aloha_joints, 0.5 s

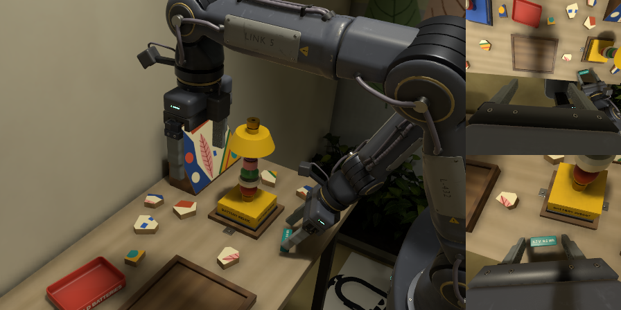R joints -73 66 -42 125 -17 -19 51, 409 28 838, 55 17 -82, 30 -95 0, 72. L joints -5 20 -1 71 -20 90 1, 487 281 1148, 0 0 -100, -5 -100 0, 100. Torso joints 518. Base. Camera 132 832 1566, 40 -74 -54, -87 -49 4
[-0.087, 0.348, -0.022, 1.244, -0.341, 1.576, 0.024, 0.91, -1.275, 1.154, -0.725, 2.190, -0.293, -0.336, 0.886, 0.65, 0.518, 0.000, 0.000, 0.000]

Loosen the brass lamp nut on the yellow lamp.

[-0.231, 0.467, 0.071, 1.231, -0.365, 1.549, -0.004, 0.71, -1.018, 0.885, -0.766, 2.246, -0.693, -0.466, 0.741, 0.65, 0.518, 0.000, 0.000, 0.000]
